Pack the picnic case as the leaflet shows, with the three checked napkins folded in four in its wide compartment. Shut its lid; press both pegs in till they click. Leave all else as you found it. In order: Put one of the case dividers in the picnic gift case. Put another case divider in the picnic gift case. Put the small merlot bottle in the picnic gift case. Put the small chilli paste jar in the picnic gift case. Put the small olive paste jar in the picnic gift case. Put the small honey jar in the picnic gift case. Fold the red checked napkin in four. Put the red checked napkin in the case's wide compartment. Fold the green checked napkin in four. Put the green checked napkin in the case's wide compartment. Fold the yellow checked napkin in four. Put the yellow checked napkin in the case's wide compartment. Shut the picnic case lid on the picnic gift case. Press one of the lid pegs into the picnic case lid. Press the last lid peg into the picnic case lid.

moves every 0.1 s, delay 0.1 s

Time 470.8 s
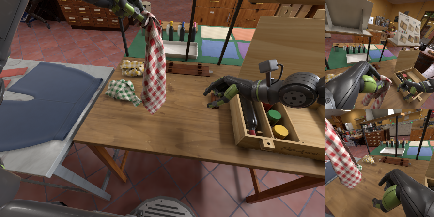C550 R538585337429571498496500600024t515519624i515574625m507543574r490540566l478539560e618518264 L486532352573564476469500405000t516455624i516441625m506455563r490457556l478458551e395551306 E508550

hold
R499498498 L500499498
hold
hold
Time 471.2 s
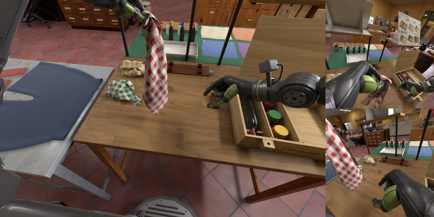C550 R537585337429571498496500600024t515519624i515574625m507543574r490540566l478539560e618518264 L486532352573564476469500405000t516455624i516441625m506455563r490457556l478458551e395551306 E508550

hold
R500499499
hold
hold
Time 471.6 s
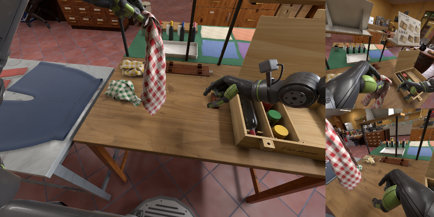C550 R537585337429571498496500600024t515519624i515574625m507543574r490540566l478539560e618518264 L486532352573564476469500405000t516455624i516441625m506455563r490457556l478458551e395551306 E508550

hold
hold
hold
hold
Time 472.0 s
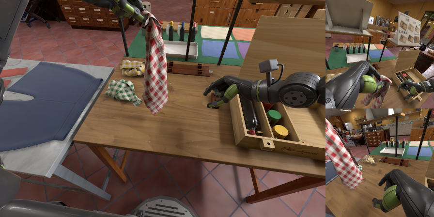C550 R537585337429571498496500600024t515519624i515574625m507543574r490540566l478539560e618518264 L486532352573564476469500405000t516455624i516441625m506455563r490457556l478458551e395551306 E508550

hold
hold
hold
hold
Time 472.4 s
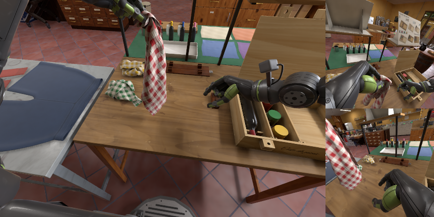C550 R538585337429571498496500600024t515519624i515574625m507543574r490540566l478539560e618518264 L486532352573564476469500405000t516455624i516441625m506455563r490457556l478458551e395551306 E508550

hold
R497500503500501502500
R494500508500503504500
R490501515500505506500e476482521 L500499499
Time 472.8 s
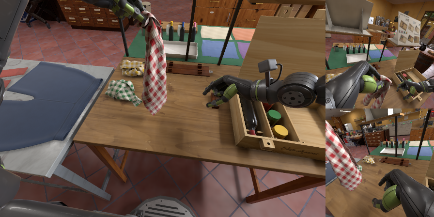C550 R537585338428569498497500600024t515519624i515574625m507543574r490540566l478539560e617518265 L486532352573564476469500405000t516455624i516441625m506455563r490457556l478458551e395551306 E508550

R487501521500506508500e476489525
R486503523501506509500e481500526
R487502523501506509500e488509523
R487502523501506509500e490513521
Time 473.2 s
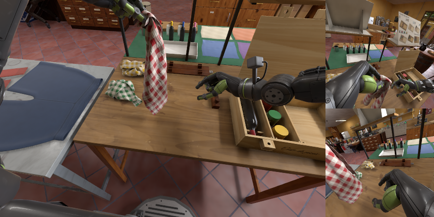C550 R531586348420560505506499600024t515519624i515574625m507543574r490540566l478539560e608513274 L486532352573564476469500405000t516455624i516441625m506455563r490457556l478458551e396551306 E508550

R487501522501506509500e489512520
R490501516501505506500e491509515
R494500509500503504500
R497499503
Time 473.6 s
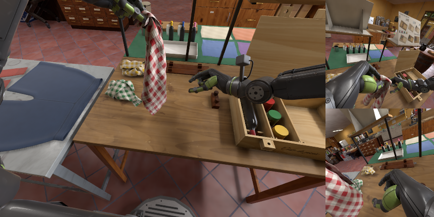C550 R526586356415551511513500599024t515519624i515574625m507543574r490540566l478539560e604518282 L486531352573564476469500405000t516455624i516441625m506455563r490457556l478458551e396551306 E508550

hold
hold
hold
hold
hold
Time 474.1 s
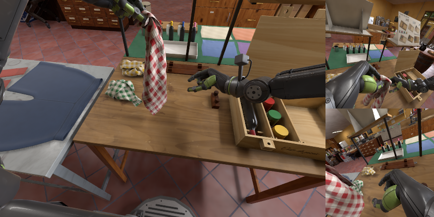C550 R525586357414550512514500599024t515519624i515574625m507543574r490540566l478539560e603519283 L486531352573564476469500405000t516455624i516441625m506455563r490457556l478458551e396551306 E508550

hold
hold
hold
hold
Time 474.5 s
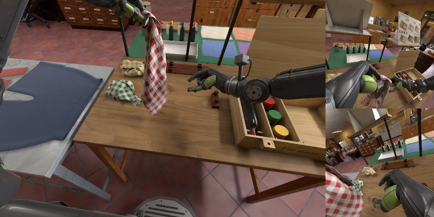C550 R525586357414550512514500599024t515519624i515574625m507543574r490540566l478539560e603519283 L486531352573564476469500405000t516455624i516441625m506455563r490457556l478458551e396551306 E508550

hold
hold
hold
hold
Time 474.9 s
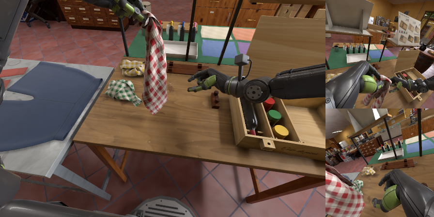C550 R525586357414550512514500599024t515519624i515574625m507543574r490540566l478539560e603519283 L486531352573564476469500405000t516455624i516441625m506455563r490457556l478458551e396551306 E508550

hold
R501499499
R503498499501501500500
R506497499
R511494498500502500500
R518492498499503499500
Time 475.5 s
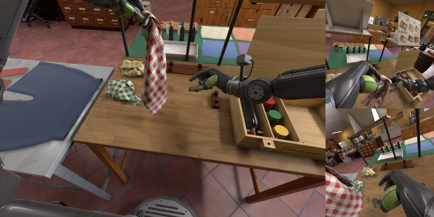C550 R527586357414550513515500599024t515519624i515574625m507543574r490540566l478539560e604519282 L486531352573564476469500405000t516455624i516441625m506455563r490457556l478458551e396551306 E508550

R524490497499504499500
R529488496499505500500e511491481
R533486494499506500500e512489477
R536485492498507500500
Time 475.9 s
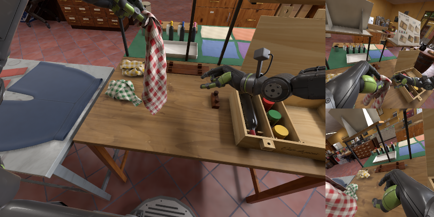C550 R538581356416551518522501598024t515519624i515574625m507543574r490540566l478539560e608516275 L486531352573564476469500405000t516455624i516441625m506455563r490457556l478458551e395551306 E508550

R538484489498508501500
R539484486498509502500e517496465
R539484484498509504500e517498462
R537485482498509505500e518503460
